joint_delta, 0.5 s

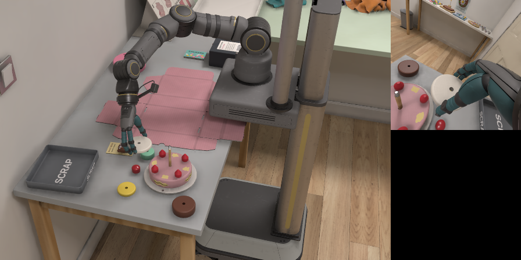R joints -10 76 78 74 -48 48 -8, 318 490 156, -34 3 -94, 9 100 0, 70, tips 13 -2 106, 18 78 106, 3 82 106. Torso joints 577. Base. Camera -126 1564 1120, 19 -76 -62, -97 -25 1

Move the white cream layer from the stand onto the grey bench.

R427638483275465494416496t499502501i499497500m500500500 T502
